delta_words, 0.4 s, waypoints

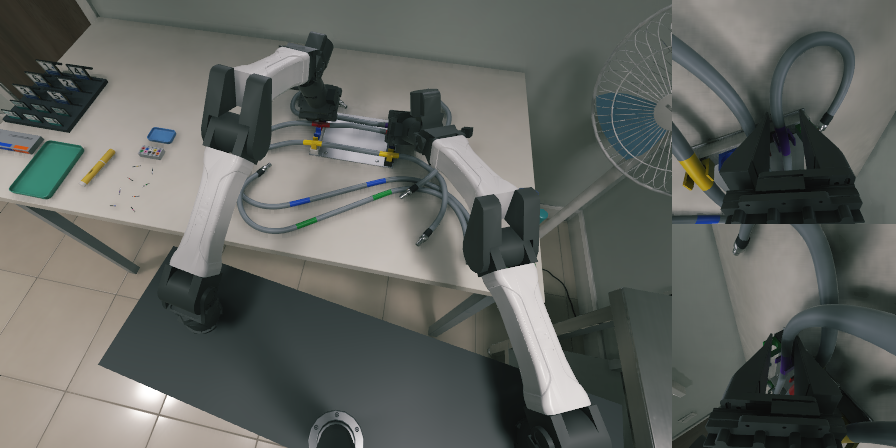R 207 667 649, -19 60 78, -10 78 -62, 28. L -70 673 704, 20 92 34, 19 -38 91, 37. Camera 707, 0 89 46, 100 0 0

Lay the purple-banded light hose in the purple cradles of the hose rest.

R right 1 up 3 near 1 tipaway 0 open 5 L near 1
